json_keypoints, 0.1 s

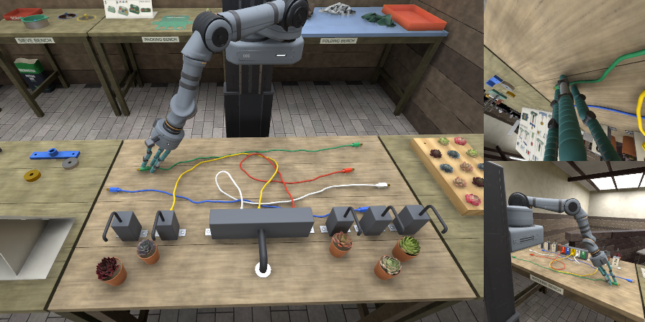R 431 -401 22, 11 -56 -82, -16 80 -57, 28. Base. Camera 1082 -66 719, -69 2 -72, 3 100 0
{"arm": {"points": [417.9, -333.3, 120.2, 435.1, -420.2, 35.8, 427.3, -381.5, 8.0]}, "base": [0.0, 0.0, 0.000]}

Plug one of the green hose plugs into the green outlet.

{"arm": {"points": [417.9, -333.9, 119.6, 435.4, -420.9, 35.3, 427.6, -382.1, 7.5]}}
